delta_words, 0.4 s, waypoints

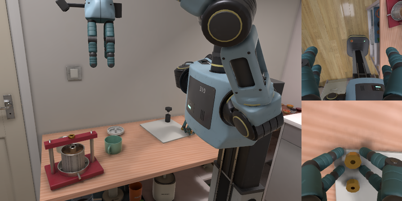R 300 664 1338, 0 100 0, -80 0 -59, 25, tips 19 -20 131, 19 21 131, -19 21 131, -19 -21 131. L -117 75 531, 0 100 0, -24 0 97, 112, tips 19 66 131, 19 -66 131, -19 -66 131, -19 66 131. Base. Camera 1490, 2 32 95, 100 -5 0

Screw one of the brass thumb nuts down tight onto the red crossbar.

R left 2 down 1 near 3 tipnear 1 close 25t500514498i500482497m500483497r500517497 L right 0 tipaway 0 B500500500
